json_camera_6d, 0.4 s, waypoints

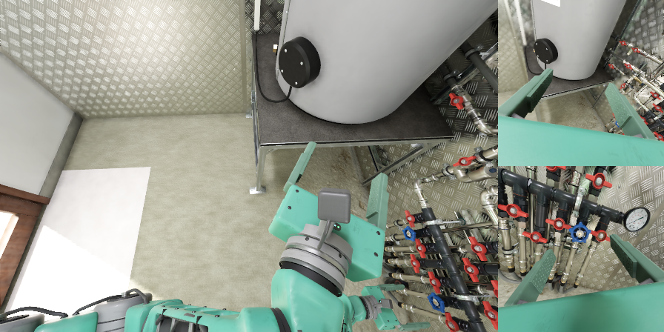R 549 469 647, 100 -4 3, 4 54 -84, 100. L 140 1 287, 48 -67 56, 87 45 -21, 96. Base. Camera 1227, 0 -42 -91
{"right": {"position": [0.549, 0.469, 0.647], "rotation": [-0.016, -0.839, -0.544, 0.041, 0.543, -0.839], "gripper": 0.100}, "left": {"position": [0.140, 0.001, 0.287], "rotation": [0.114, -0.592, -0.798, 0.868, 0.450, -0.209], "gripper": 0.096}, "base": [0.000, 0.000, 0.000]}

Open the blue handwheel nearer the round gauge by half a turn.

{"right": {"position": [0.510, 0.471, 0.647], "rotation": [-0.020, -0.839, -0.543, 0.040, 0.542, -0.839], "gripper": 0.100}, "left": {"position": [0.141, 0.001, 0.287], "rotation": [0.114, -0.590, -0.799, 0.868, 0.450, -0.208], "gripper": 0.096}, "base": [0.000, 0.000, 0.000]}
